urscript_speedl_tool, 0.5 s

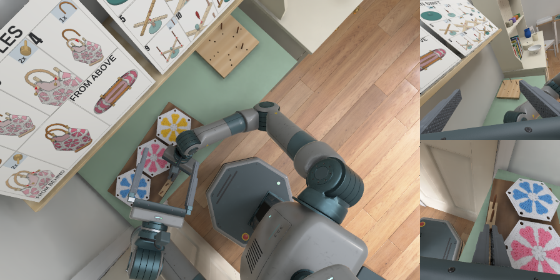R -170 1140 -100, -33 78 -53, -85 0 53, 5. L -110 723 -18, 18 29 94, 92 27 -27, 128. Camera 1201, -1 100 5, 100 1 0

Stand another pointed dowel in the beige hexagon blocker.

speedl(in_tool([0.044, 0.006, -0.074, -0.08, -0.01, 0.11]), a=5) # right
rq_move(254) # right
speedl(in_tool([0.000, 0.000, 0.000, 0.00, 0.00, 0.00]), a=5) # left
rq_move(0) # left
